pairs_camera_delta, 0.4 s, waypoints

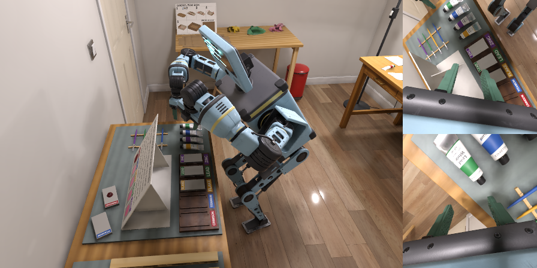R -131 -116 1568, 1 78 62, -45 56 -70, 68. L -44 -46 1104, -9 46 88, 72 65 -26, 44. Base. Camera 972, -1 -78 -63

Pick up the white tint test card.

R: position x=+0 y=+1 z=+0 rotation rx=+0.3 ry=+0.0 rz=+0.0 | L: position x=-72 y=+39 z=-65 rotation rx=+17.8 ry=-16.2 rz=-13.1 | base forward=+0 left=+0 turn_left=+0.0
